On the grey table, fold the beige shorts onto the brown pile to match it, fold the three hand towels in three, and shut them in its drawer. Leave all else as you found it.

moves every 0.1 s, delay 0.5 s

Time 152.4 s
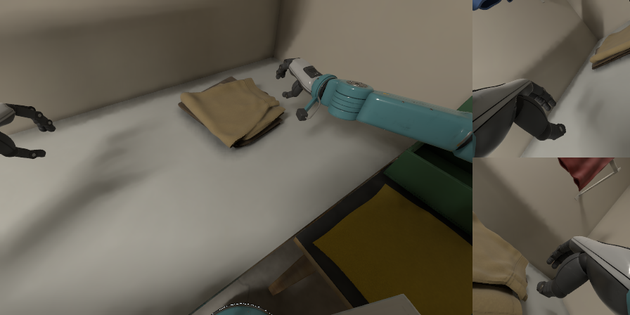C550 R536573384471570565472428564040t515519624i521574625m504574625e613555292 L396572322500591542500542409041t515481624i522425626m505425625e366541213 E488550

R501492499
hold
hold
hold
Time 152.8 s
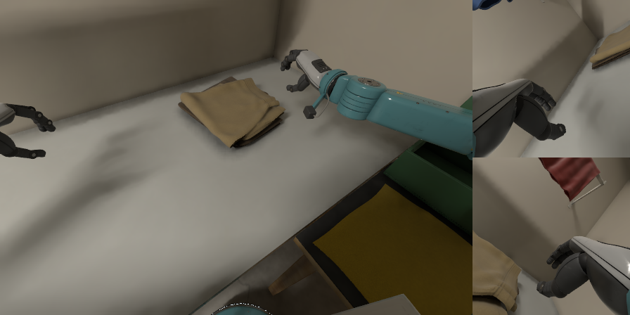C550 R536567383469566568473425560040t515519624i521574625m504574625e615554290 L396572322500591542500542409041t515481624i522425626m505425625e366541213 E488550

R500500500
R499500500
R496500505
R491500510498501499500
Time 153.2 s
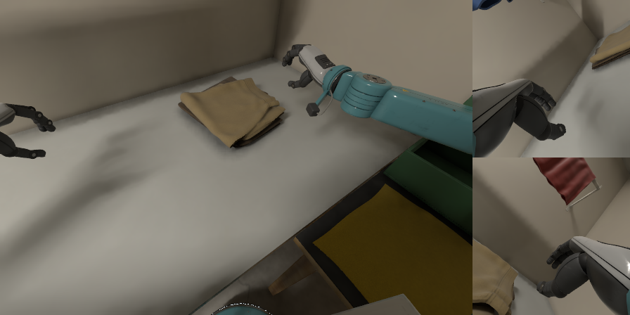C550 R537565383468565569473424559040t515519624i521574625m504574625e616554289 L397572322500591542500542409041t515481624i522425626m505425625e366541213 E488550

R487501515497502499500e485495517
R483502518496502499500
R481504522495502498500
R480507523495503498500
R480509523495503498500
R481510523495503497500
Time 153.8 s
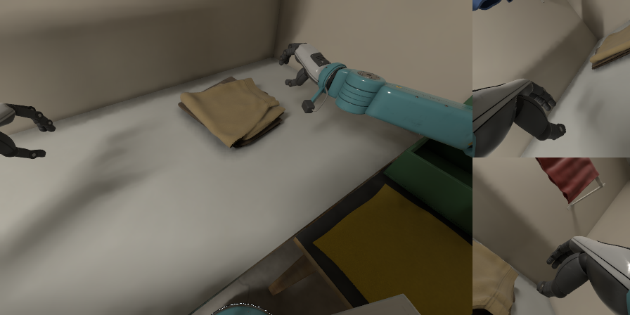C550 R533566387469566568473425561040t515519624i521574625m504574625e612553294 L397572322500591542500542409041t515481624i522425626m505425625e366541213 E488550

R483512521495503497500
R484513519495503498500
R487515518495503498500
R489516517496502499500
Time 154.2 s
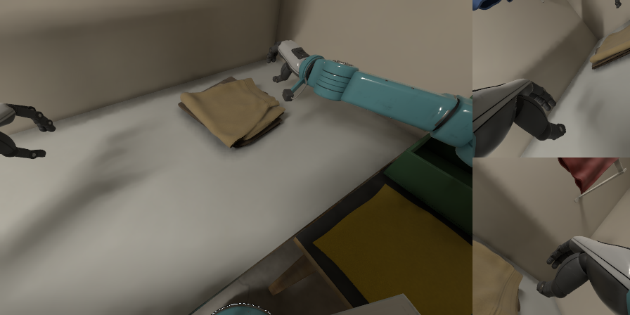C550 R525569396474572564473431567040t515519624i521574625m504574625e601552303 L397572322500591542500542409041t515481624i522425626m505425625e366541213 E488550

R490520515e480504507
R492523511
R496520507
R499517503
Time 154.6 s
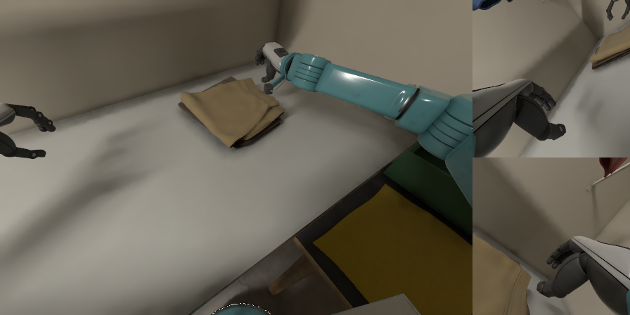C550 R518575405479578559474437573040t515519624i521574625m504574625e589552309 L397572322500591542500542409041t515481624i522425626m505425625e366541213 E488550

R500513501
R499510500
hold
R500505500
